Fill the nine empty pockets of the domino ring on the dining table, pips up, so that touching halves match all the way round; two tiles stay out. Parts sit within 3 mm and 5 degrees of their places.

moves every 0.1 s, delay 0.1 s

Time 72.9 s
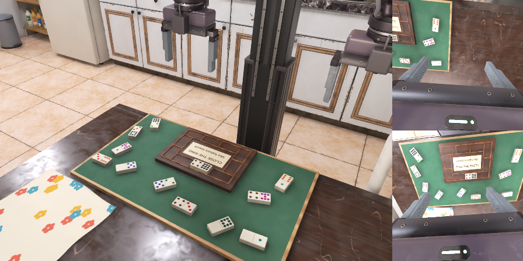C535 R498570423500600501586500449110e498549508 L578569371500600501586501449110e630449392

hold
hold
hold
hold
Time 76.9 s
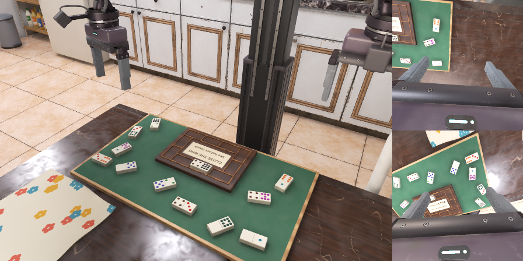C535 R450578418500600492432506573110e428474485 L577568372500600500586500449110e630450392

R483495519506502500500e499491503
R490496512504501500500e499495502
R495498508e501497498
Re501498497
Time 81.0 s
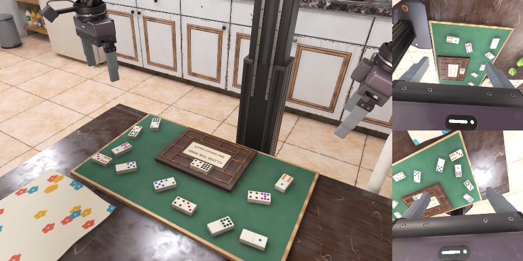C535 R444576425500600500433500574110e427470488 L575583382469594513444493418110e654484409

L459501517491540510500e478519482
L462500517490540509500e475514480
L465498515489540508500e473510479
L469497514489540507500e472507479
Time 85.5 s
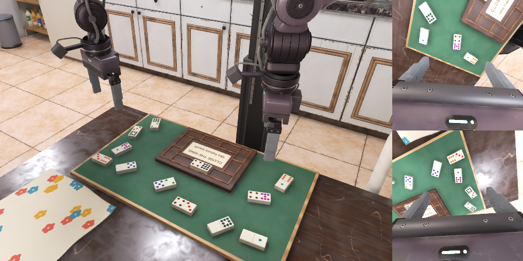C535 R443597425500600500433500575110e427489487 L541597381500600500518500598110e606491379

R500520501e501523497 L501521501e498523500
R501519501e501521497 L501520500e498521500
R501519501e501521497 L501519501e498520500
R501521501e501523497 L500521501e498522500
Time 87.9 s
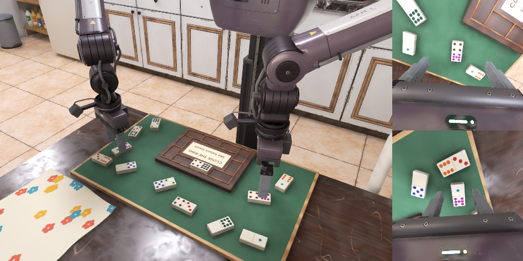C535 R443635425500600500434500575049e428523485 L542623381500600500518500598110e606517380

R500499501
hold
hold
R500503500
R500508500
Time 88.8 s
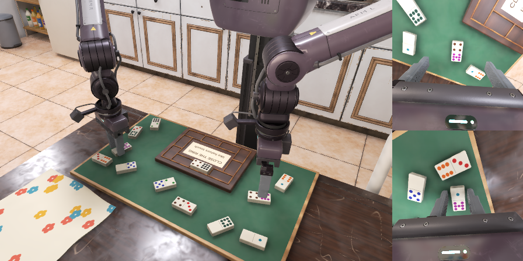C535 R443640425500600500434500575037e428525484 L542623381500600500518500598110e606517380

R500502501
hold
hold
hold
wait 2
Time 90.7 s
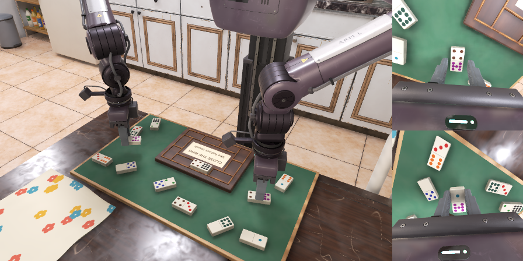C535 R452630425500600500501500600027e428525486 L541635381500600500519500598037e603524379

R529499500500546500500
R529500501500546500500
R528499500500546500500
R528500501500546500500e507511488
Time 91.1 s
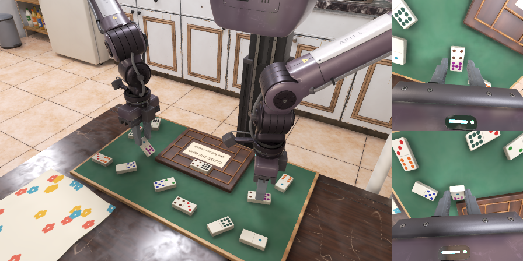C535 R465630425500600500566500575027e429530482 L541635381500600500519500598037e603523379

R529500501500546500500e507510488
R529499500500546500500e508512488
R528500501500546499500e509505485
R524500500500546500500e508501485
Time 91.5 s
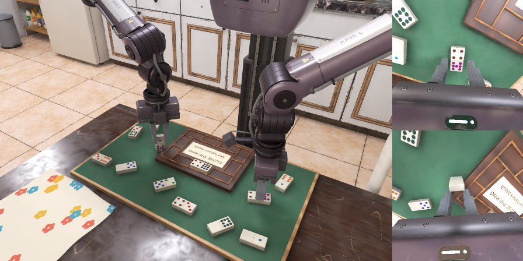C535 R478630425500600500599500515009e432535478 L541635381500600500519500598037e603523379

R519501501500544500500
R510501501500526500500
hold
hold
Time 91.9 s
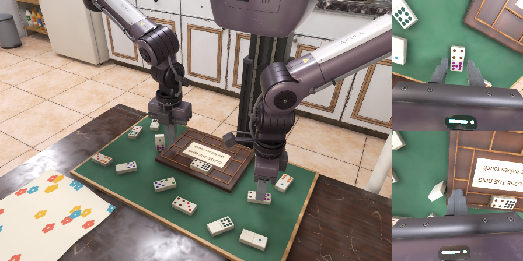C535 R484631425500600500594500466000e435537473 L542635381500600500519500598037e603523379

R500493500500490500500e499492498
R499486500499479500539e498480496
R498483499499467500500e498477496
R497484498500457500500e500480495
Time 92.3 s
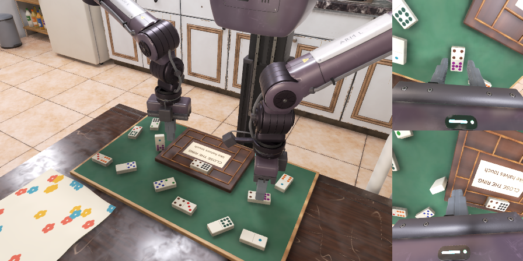C535 R484627425500600500599500488000e435533473 L541635381500600500519500598037e603523379

R496488497501454500500e502485494
R495493497502453500500e504487492
R495495497505453499500e507488488
R496496498508453499500e512484482
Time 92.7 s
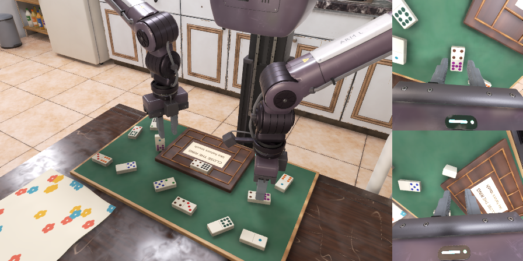C535 R482623423500600502583499555034e435525471 L541635381500600500519500598037e603523379

R495498499509453498500e517477477
R495499498510454496500e518480477
R495498498510454494500
R495499499510454492500
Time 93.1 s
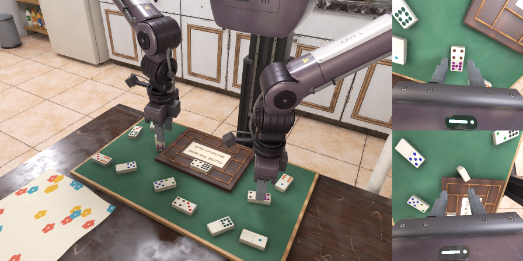C535 R480622421498599516527485595039e441517462 L542635381500600500519500598037e603523379

R494500499510454491500
R495499498510455489500
R495499498511455488500e524493480
R495499499511456486500e527494480
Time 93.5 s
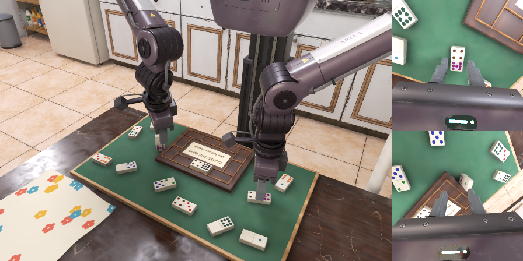C535 R477622420497595531457471585039e449514454 L542635381500600500519500598037e603523379

R497499500511456484500e526497482
R498499502511457483500
R499503506510458481500
R499507508508460480500
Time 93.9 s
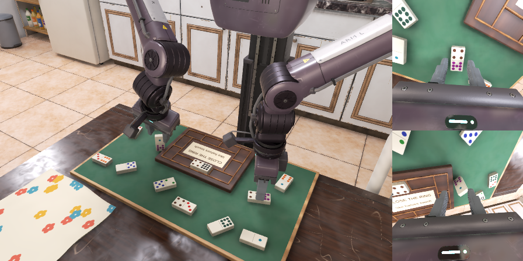C535 R476622420495590544409478534039e461512447 L542635381500600500519500598037e603523379

R499510509506467483500
R499511509504476488500e508510495
R499507506502488493500e502510498
hold
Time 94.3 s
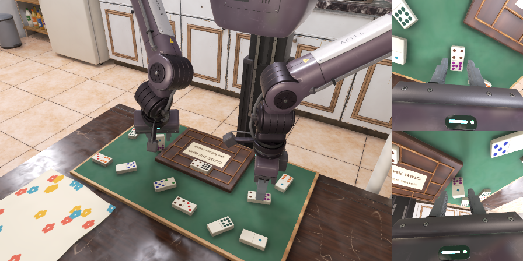C535 R476626423494587550401499490039e466513444 L542635381500600500519500598037e603523379

hold
hold
hold
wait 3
R500505505500499500500
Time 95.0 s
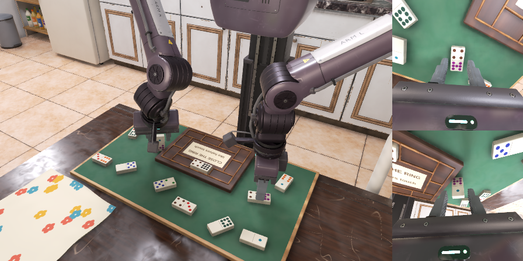C535 R475626423495587550401500489039e466514444 L542635381500600500519500598037e603523379

R499511509 L500500501
R499512510 L500503501
R499511508e496513501 L500507501500499499500
R499509506e496513500 L500509501
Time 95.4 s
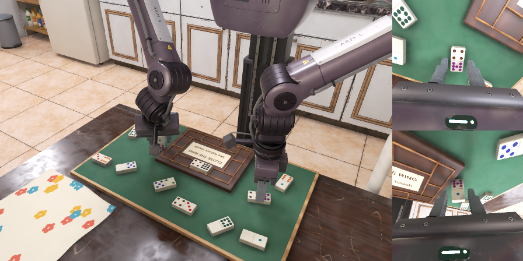C535 R475631426494587550401500488039e465516444 L542636381500600500518500598037e603524379

R499507505e498510500 L500509501
R499504505 L500507501
R500502504500500500461 L500504501499500500463
R500501502
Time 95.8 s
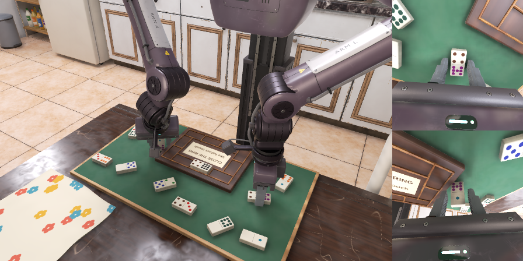C535 R475634428494586550401500488039e463520445 L542640381500600500518500598037e601526379

L500500502
hold
hold
hold
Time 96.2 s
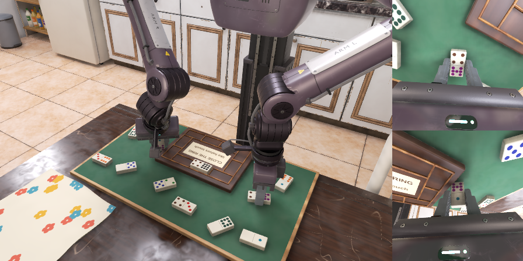C535 R475634428494586550401500488027e463520445 L542640381500600500518500598028e601526379

R500499502 L500498501
R500494502 L500491501
R499489502 L500483501500499500500
R499485502 L499479502500494500500
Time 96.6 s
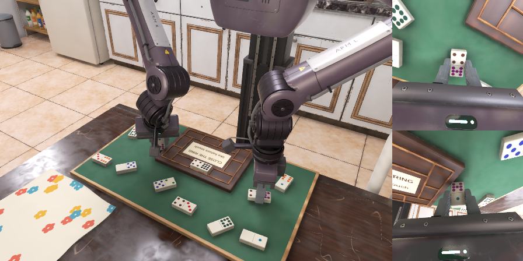C535 R475633428494586550401500488027e463520445 L542638381500600500518500598027e601525379

R500484502499500500500 L497480503500487500500
R501488501494502499500 L494485504500479500500
R502494500487505499500 L493490506500473500500
R503497499479509499500e455496535 L491495508500470500500
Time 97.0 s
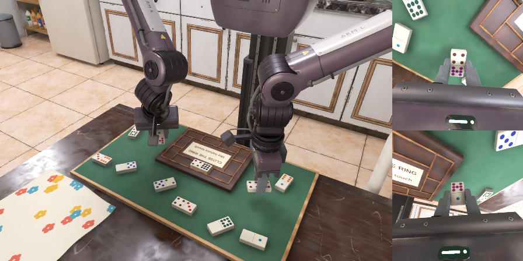C535 R475627428496590544400500490027e458514448 L540631382500600500493500600027e603523379

R504497499474511499500 L488498509500470500500
R505497498471512500500 L488499509500470500500
R507498497470512501500e467507542 L489499508499470500500
R507499497471512503500e472518540 L490500508499470500500
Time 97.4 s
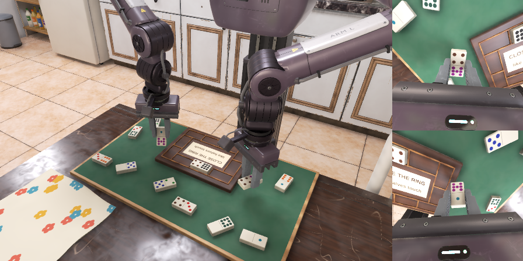C535 R477626427500600506400500507027e439512465 L535630385500600500449500586027e601526379

R506500497471512505500e481517531 L489500508500470500500
R506502497471512506500e488518522 L491500507500470500500
R507503497471511507500e492530521 L492499505500471500500
R508504497472511508500 L495499505500476500500
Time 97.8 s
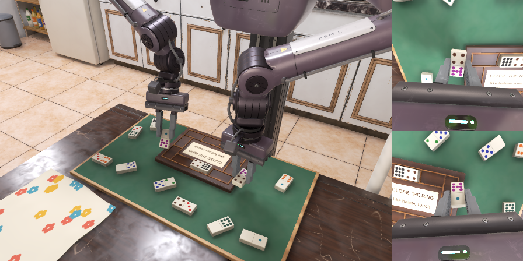C535 R480627425491592463403500526027e430519479 L531630388500600500416500554027e597530379

R507505497473512510500e508518483 L497499503500483500500
R506505498475512511500e527504450 L499499502500491500500
R504506498477511512500e543507434
R504504496479509512500e542518450
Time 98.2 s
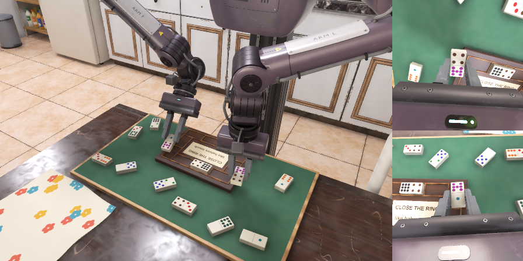C535 R482629424469569435410500543027e434528472 L529630389501600500406501535027e596532379

R506502497483507509500e528529476
R502501501490504506500e515521491
R502499501496501502500
R500500501
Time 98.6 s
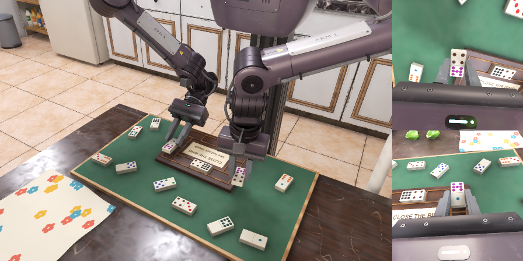C535 R484630423456550425414500550027e448537458 L529630389500600500406500535027e596531379

R500500500500500500500 L500500501
hold
R501502500
R500506500
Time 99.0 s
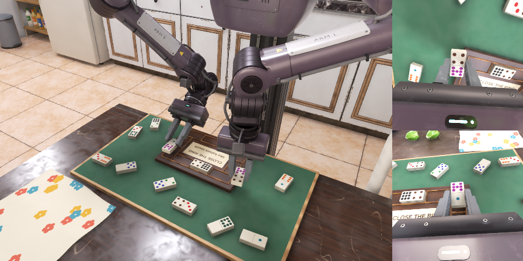C535 R484631423456550425414500551027e448537458 L529630389500600500406500535027e596531379

R500508500
R500506500
R500503501
hold
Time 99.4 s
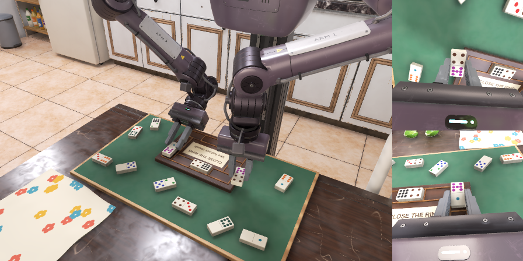C535 R484634423456550425414500551027e450539457 L529630389500600500406500535027e596531379

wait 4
R501500500
hold
hold
hold
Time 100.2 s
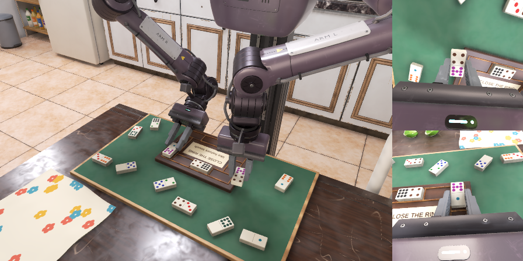C535 R484634422456550425414500551027e450539457 L529630389500600500406500535027e596531379

R500500502
R500502502
R500502501500501500500
R500502501
R500502501500500500510
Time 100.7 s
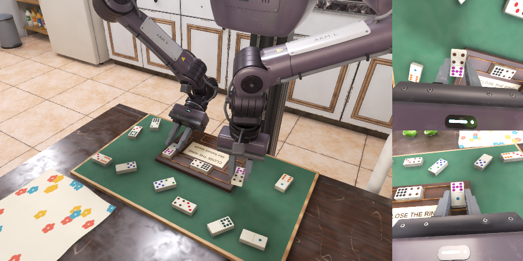C535 R484635423456550426414500551027e450540457 L529630389500600500406500535027e596531379

hold
hold
hold
hold
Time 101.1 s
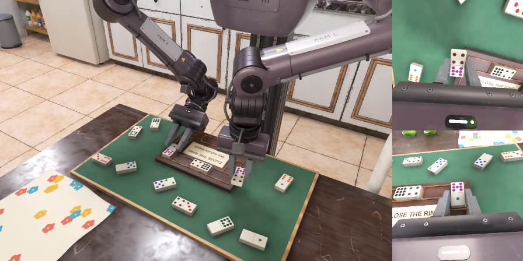C535 R484635423456550426414500551036e450540457 L529630389500600500406500535027e596531379

hold
R500498501
R500491501
R500485501501500499500
R498487504509500495500
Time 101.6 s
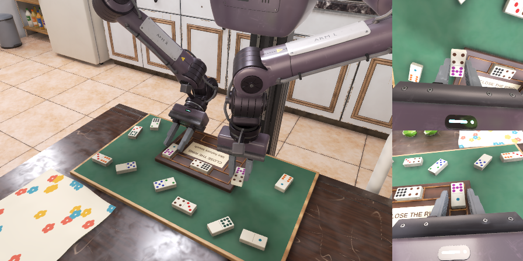C535 R484634423456550426414500551037e449539457 L529630389500600500406500535027e596531379

R497492507517500490500
R497495507518500489500
R496497508516500490500e473522560
R495498508515499490500e487526552
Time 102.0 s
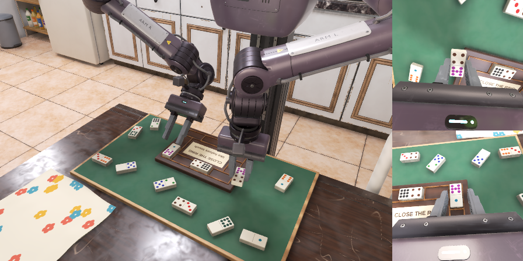C535 R484630424463569438414500551037e434539476 L529630389500600500406500535027e596531379

R495498507515500490500e496527538
R492499509519500489500e499513516
R488499514526500485500e497491499
R486499518530500483500e494479493
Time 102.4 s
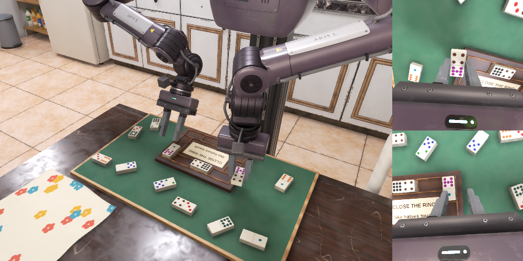C535 R481630429476588458414501551037e431549493 L529630389500600500406500535027e596532379

R485499519529500484500e494474489
R487499515522505487500e495472487
R492499509510514493500e497478491
R495500505502525498500e498490499
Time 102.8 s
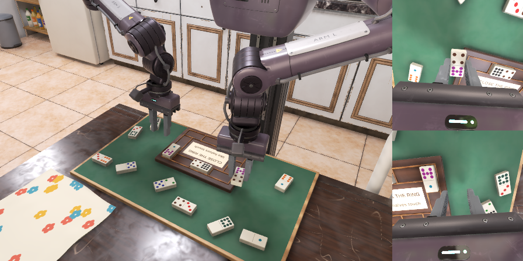C535 R474630436498600498416500554037e428538489 L529630389501600500406500535027e596532379

R494501505500537500500
R491501506500544500500
R488502508500546500500
R486502509500547500500 L498499502500496500500
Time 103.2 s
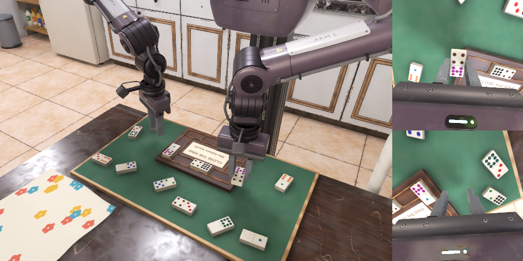C535 R471630438500600500453500589037e427537492 L529630389500600500406500535027e596532379

R486501510500547500500 L493499505500489500500
R486500510500546500500 L487500510500481500500
R486499510500546500500 L479500515500472500500e478506502
R486499510500546500500 L471499520499466500500e467505504
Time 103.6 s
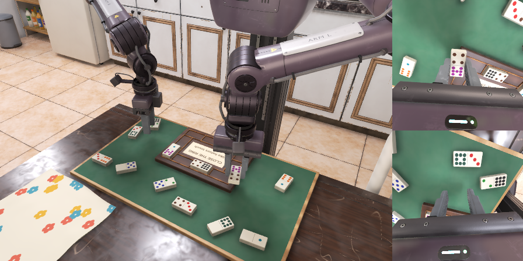C535 R465631442500600500523500597037e426539500 L526630391500600500402500519027e593533380

R486500510500547500500 L464499525499464500500e457504507
R486500509500547500500 L459499529500463500500e453501510
R487499510500546500500 L458499529500463501500e452501514
R488501509500546500500 L461500527500464501500e457502516
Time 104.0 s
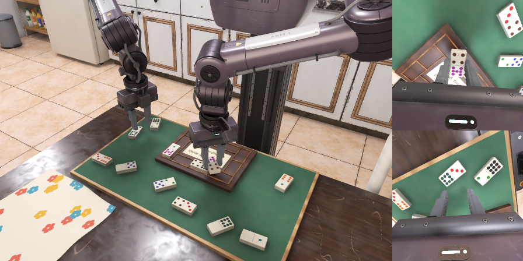C535 R458631446500600500581500558037e425538508 L510630401501600500406501466027e576535382

R490506508500547500500 L468501523500464500500e464502516
R493508505500542500500 L476502518500467500500e472505515
R495508503500532500500 L484504512500475501500
R498506502500521500500 L491505507500483501500
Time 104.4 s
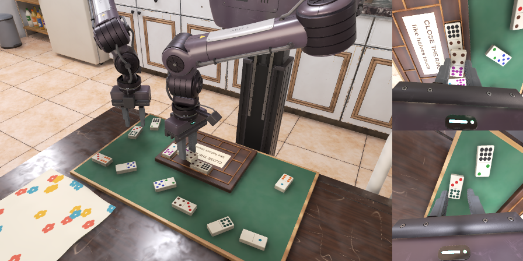C535 R453633449500600500600500493037e425539513 L495631412501600500436500423027e560536389

R500502501500510501500 L497503503
hold
R502499500
L501499500500500500500
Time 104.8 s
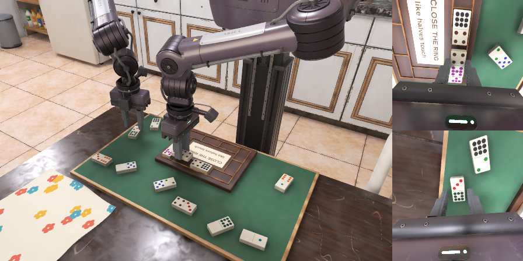C535 R452635450500600500596500473037e426540513 L492633413500600500449500414027e557538391

hold
hold
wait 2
R502499500 L502499500
hold
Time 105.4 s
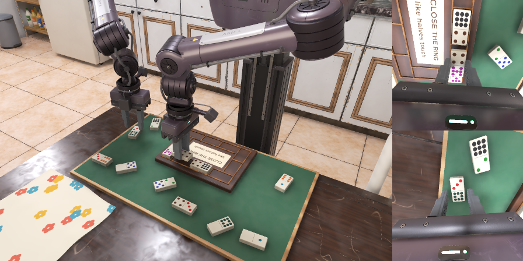C535 R452635450500600500597500474037e426540513 L492633413500600500449500414027e557538391

hold
L501499500
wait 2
R501503501 L502503500
R501507501500499500500 L502507500
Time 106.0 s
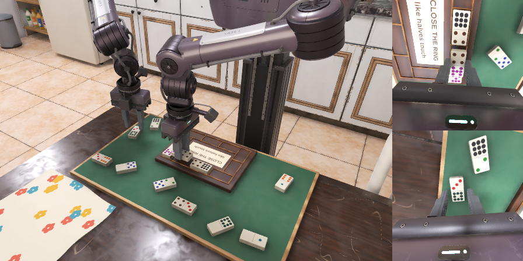C535 R452635450500600500597500474037e426540513 L492633413500600500449500414027e557538391

R501509500 L502508500
R501509500 L502506500
R501507501 L502504501
R501504501500500500463 L501503501500499500510
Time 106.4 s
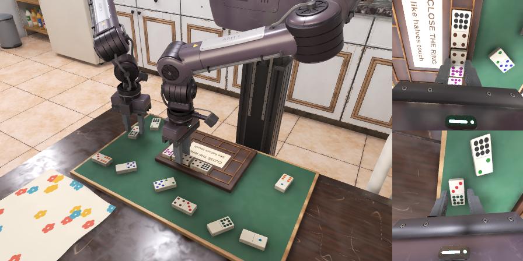C535 R452640450500600500597500475037e426541513 L492636413500600500449500414027e557540391

R501502501
hold
R501499500
hold
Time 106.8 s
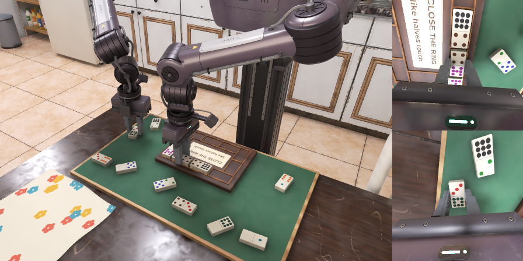C535 R452641450500600500597500475027e426542513 L492637413500600500449500414035e557540392

hold
R501498500
R501491500 L502492500
R502484500e497492500 L501484500
R507480500500495500500 L499485495500493500500
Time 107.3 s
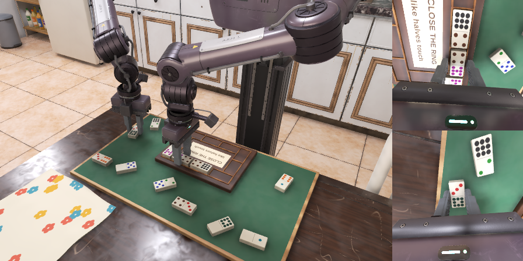C535 R452639450500600500597500475027e426541513 L492636413500600500449500414037e557540391

R514480498500488500500 L495490489500484500500e496491500
R525484495500481500500 L490494479500473500500e492489502
R535490491500475500500e501500474 L486498471500465500500e491497505
R546495489500472500500e503495458 L484503466500462500500
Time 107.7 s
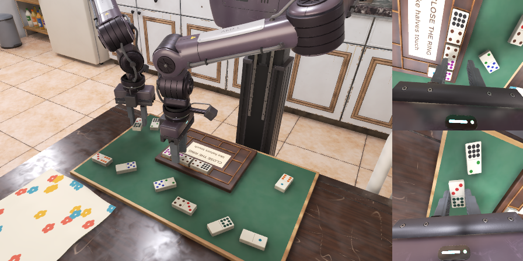C535 R458631449500600499600500492027e425539510 L490631408500600500471500404037e556536391

R555498487500472500500e506490445 L485508467500463500500
R558499487500473501500e512492439 L488509475499469501500
R558499488500473500500e520494439 L492508484499477501500
R558499488500473500500e526492439 L497503492500488500500
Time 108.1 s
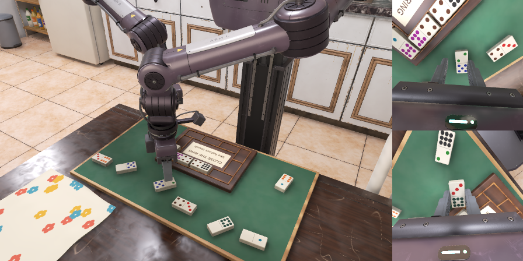C535 R480630443500600499594500534027e428536488 L483634394501600500525500403037e552539395

R557499488500472500500e533493441 L500500499500496500500
R551500489500472500500e533499453
R542501491500473500500e529503466 L502499501
R530503493500478500500e523504477
